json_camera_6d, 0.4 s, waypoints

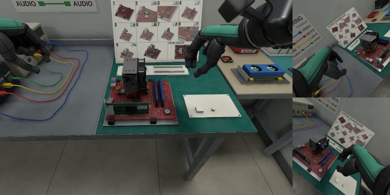R 124 -76 370, -23 61 76, -23 -79 56, 18, tips 15 30 124, 24 63 125, 7 64 125, -10 41 65, -22 39 59. L -267 -86 362, 22 59 78, -30 80 -52, 12, tips 15 -27 124, 15 -67 125, 6 -43 74, -10 -40 66, -21 -39 60. Base. Camera 403, 0 -70 -72
{"right": {"position": [0.124, -0.076, 0.370], "rotation": [-0.945, 0.046, -0.323, -0.231, -0.794, 0.563], "gripper": 0.018, "thumb": [0.015, 0.030, 0.124], "index": [0.024, 0.063, 0.125], "middle": [0.007, 0.064, 0.125], "ring": [-0.010, 0.041, 0.065], "little": [-0.022, 0.039, 0.059]}, "left": {"position": [-0.267, -0.086, 0.362], "rotation": [0.927, 0.120, -0.355, -0.301, 0.801, -0.517], "gripper": 0.012, "thumb": [0.015, -0.027, 0.124], "index": [0.015, -0.067, 0.125], "middle": [0.006, -0.043, 0.074], "ring": [-0.010, -0.040, 0.066], "little": [-0.021, -0.039, 0.060]}, "base": [0.000, 0.000, 0.000]}

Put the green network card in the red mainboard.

{"right": {"position": [0.156, -0.082, 0.373], "rotation": [-0.926, 0.066, -0.372, -0.275, -0.793, 0.543], "gripper": 0.019, "thumb": [0.015, 0.030, 0.124], "index": [0.024, 0.064, 0.125], "middle": [0.007, 0.064, 0.125], "ring": [-0.010, 0.041, 0.065], "little": [-0.021, 0.039, 0.059]}, "left": {"position": [-0.267, -0.086, 0.363], "rotation": [0.927, 0.121, -0.355, -0.302, 0.801, -0.517], "gripper": 0.013, "thumb": [0.015, -0.027, 0.124], "index": [0.015, -0.066, 0.125], "middle": [0.006, -0.043, 0.074], "ring": [-0.010, -0.040, 0.066], "little": [-0.021, -0.039, 0.059]}, "base": [0.000, 0.000, 0.000]}
